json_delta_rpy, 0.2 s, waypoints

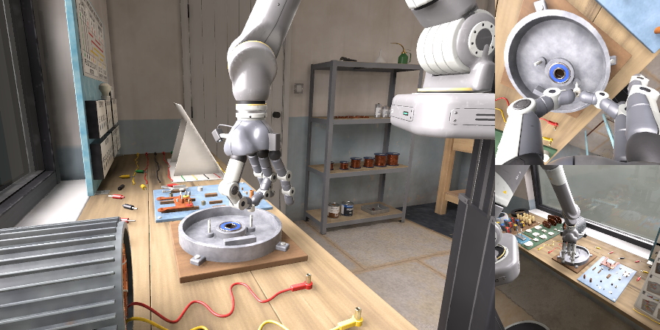R 468 214 68, -1 0 -100, -48 -88 0, 6, tips 0 -16 158, 30 102 174, 0 13 160, -30 95 176. Base. Camera 339 792 286, 23 -95 -22, -97 -23 0

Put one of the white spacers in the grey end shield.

{"arm": {"position": {"x": 0.1, "y": 0.1, "z": -3.1}, "rotation": {"roll": 0.0, "pitch": 0.0, "yaw": 0.1}, "grip": 0.00, "thumb": {"thumb_x": 0.0, "thumb_y": 4.7, "thumb_z": -2.1}, "index": {"index_x": 0.0, "index_y": 5.9, "index_z": -3.9}, "middle": {"middle_x": 0.0, "middle_y": -5.8, "middle_z": -3.1}, "ring": {"ring_x": 0.0, "ring_y": 0.6, "ring_z": -0.6}}, "base": {"forward": 0.1, "left": 0.0, "turn_left": 0.0}}
